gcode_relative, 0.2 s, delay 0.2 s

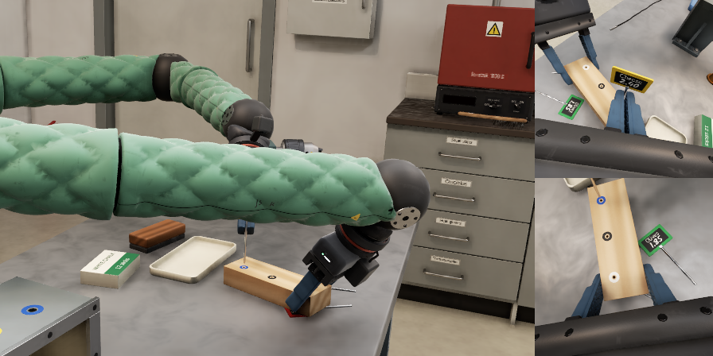R 938 97 22, -52 18 -84, 33 94 0, 54. L 824 139 94, 29 -75 -59, -93 -36 0, 2. Camera 1117 -690 410, -29 92 -26, 95 32 5

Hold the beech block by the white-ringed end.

T1 G91 G1 X0.0 Y0.0 Z0.0 A0.0 B0.0 C0.0 S43.8
T2 G91 G1 X0.0 Y0.2 Z-3.3 A0.0 B0.0 C0.0 S4.9
